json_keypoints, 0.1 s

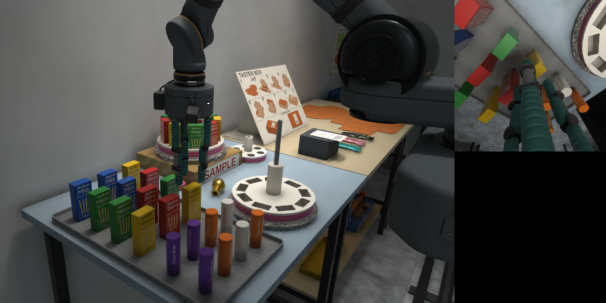R 580 24 125, 1 0 -100, -4 -100 0, 42. Base. Camera 103 573 447, 53 -77 -34, -82 -58 4
{"arm": {"points": [579.5, 24.3, 245.0, 581.6, 55.5, 125.1, 579.0, -6.6, 125.0]}, "base": [0.0, 0.0, 0.000]}

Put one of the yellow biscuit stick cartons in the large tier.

{"arm": {"points": [578.5, 24.8, 242.0, 580.6, 56.0, 122.1, 578.0, -6.2, 122.0]}, "base": [0.0, -0.1, 0.000]}
